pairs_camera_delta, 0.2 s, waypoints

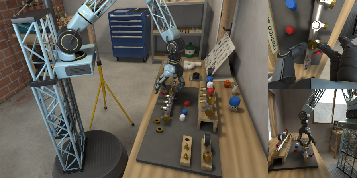R 235 3 1195, 2 86 52, -99 -6 14, 30, tips 0 -28 175, 30 94 176, 0 25 177, -30 94 176. Base. Camera 733, -7 -86 -51

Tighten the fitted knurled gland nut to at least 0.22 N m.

position x=-1 y=-1 z=+0 rotation rx=+0.7 ry=+8.4 rz=+5.0 grip=-15 thumb thumb_x=+0 thumb_y=+13 thumb_z=-4 index index_x=+0 index_y=+0 index_z=+0 middle middle_x=+0 middle_y=-19 middle_z=-7 ring ring_x=+0 ring_y=+0 ring_z=+0 | base forward=+0 left=+0 turn_left=+0.0
